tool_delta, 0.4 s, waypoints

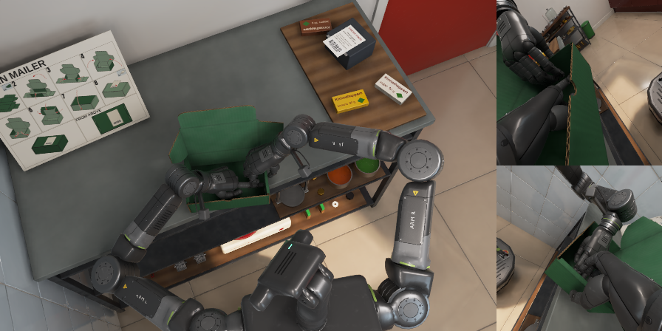R -7 1280 543, 0 100 1, -96 0 -27, 26, tips 15 26 125, 21 67 125, 4 67 125, -12 68 122, -27 70 110. L -111 1348 515, 4 100 2, -92 4 -39, 1, tips 31 -78 85, 37 -147 92, 7 -41 64, -10 -37 59, -22 -37 54. Base. Camera 2191, -4 91 41, 100 4 0

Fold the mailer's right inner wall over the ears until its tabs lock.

R499500500500500500499t500500499i500500500m500500500r500500500l500500500 L502501506499500501499t499493489i482494491m498501499r500500500l500499501 B500500500
